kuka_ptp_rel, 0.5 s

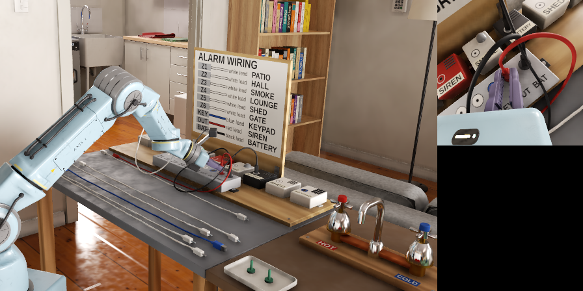R joints 39 46 29 92 -125 58 -76, 668 -346 846, 43 -76 -50, -87 -50 0, 11. Torso joints 356. Base. Camera -759 -726 1344, 93 25 -28, 27 -96 4

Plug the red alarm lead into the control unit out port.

PTP_REL {A1 -0.05, A2 0.15, A3 -0.10, A4 -0.03, A5 -0.41, A6 0.04, A7 0.38}
GRIP(26.2)
